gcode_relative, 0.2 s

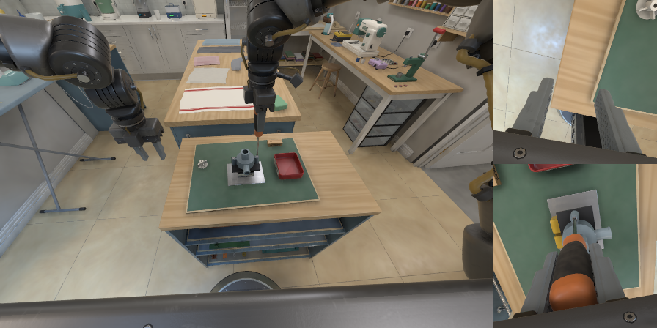R 544 -59 263, 1 -1 -100, -100 -10 0, 29. L 489 272 194, 0 0 -100, 6 -100 0, 43. Base. Head -2 50. Camera 126 -3 567, 65 -3 -76, -4 -100 0

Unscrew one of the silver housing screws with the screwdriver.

T1 G91 G1 X0.3 Y-0.7 Z0.1 A0.3 B0.1 C13.0 S0.1
